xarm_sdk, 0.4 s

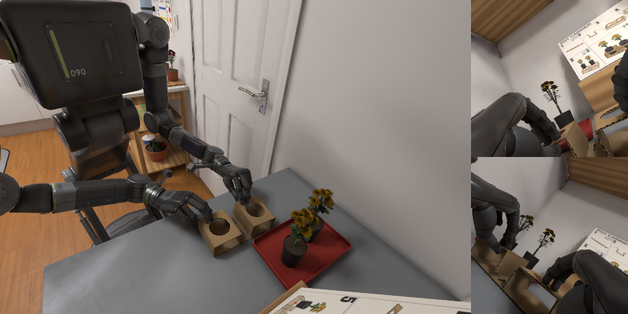R 460 40 818, 75 23 -62, 59 18 78, 36, tips 15 21 124, 24 72 126, 5 72 125, -10 41 66, -21 39 60. L 505 162 837, 78 -28 -56, -57 5 -82, 2, tips 15 -35 125, 22 -52 125, 6 -54 124, -10 -43 56, -22 -42 51. Base. Camera 775 -229 1339, -51 64 -58, 75 66 6
right.set_servo_cartesian([459.6, 40.0, 818.4, 128.3, 0.2, 107.0])
right.set_gripper_position(317)
right.move_thumb(14.6, 21.4, 124.2)
right.move_index(23.9, 72.4, 125.5)
right.move_middle(5.2, 72.1, 125.2)
right.move_ring(-9.7, 40.5, 65.8)
right.move_little(-21.4, 39.4, 59.9)
left.set_servo_cartesian([505.3, 162.4, 837.0, -124.1, -7.0, -105.0])
left.set_gripper_position(20)
left.move_thumb(14.8, -35.4, 124.5)
left.move_index(22.0, -51.8, 125.1)
left.move_middle(5.8, -53.6, 124.2)
left.move_ring(-10.2, -42.7, 55.9)
left.move_little(-21.7, -41.6, 51.3)
base.move(0.0, 0.0, 0.0)

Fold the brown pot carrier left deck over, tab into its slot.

right.set_servo_cartesian([459.0, 36.7, 807.3, 130.1, 0.2, 106.8])
right.set_gripper_position(184)
right.move_thumb(14.7, 21.4, 124.2)
right.move_index(22.9, 71.4, 125.5)
right.move_middle(4.8, 55.0, 120.1)
right.move_little(-21.2, 39.4, 60.0)
left.set_servo_cartesian([502.8, 150.5, 834.0, -124.6, -4.3, -105.2])
left.set_gripper_position(0)
left.move_thumb(14.3, -61.7, 113.5)
left.move_index(20.0, -39.2, 119.5)
left.move_middle(5.5, -46.1, 121.7)
left.move_ring(-10.5, -42.2, 56.3)
left.move_little(-21.3, -41.5, 51.3)
